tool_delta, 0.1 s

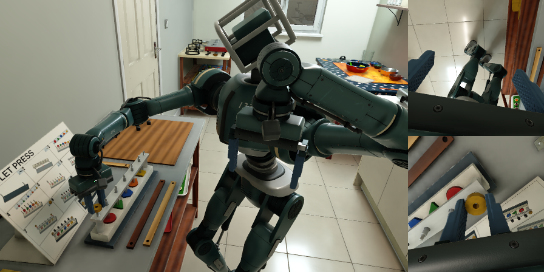R -308 594 660, 0 100 0, -59 0 -81, 27. L 121 316 455, 0 100 0, -90 0 43, 110. Base. Camera 740, 1 47 88, 100 -3 0

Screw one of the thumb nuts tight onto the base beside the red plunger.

R500500505500500500474 L500500500
